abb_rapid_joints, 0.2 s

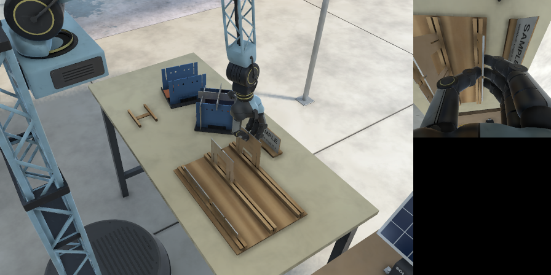R joints 20 63 -3 110 -34 -2 18, 613 -235 996, 12 -8 -99, 99 -7 13, 0, tips 0 -12 175, 30 7 178, 0 8 177, -30 9 178. Torso joints 898. Camera -106 -1020 1940, 41 61 -67, 83 -56 0
MoveAbsJ [20.0,63.4,-2.8,109.9,-34.5,-1.6,17.9], vmax, fine, tool0;
g_MoveTo 0.0;
Set_thumb [0.0,-12.0,175.0];
Set_index [30.3,6.7,177.5];
Set_middle [0.0,8.4,177.3];
Set_ring [-30.3,9.4,177.6];
Set_torso [897.9];

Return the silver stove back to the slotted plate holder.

MoveAbsJ [19.6,63.4,-3.0,109.9,-34.2,-1.5,18.1], vmax, fine, tool0;
Set_thumb [0.0,10.3,163.8];
Set_index [30.3,-8.2,169.9];
Set_middle [0.0,-2.9,172.4];
Set_ring [-30.3,-2.8,172.3];
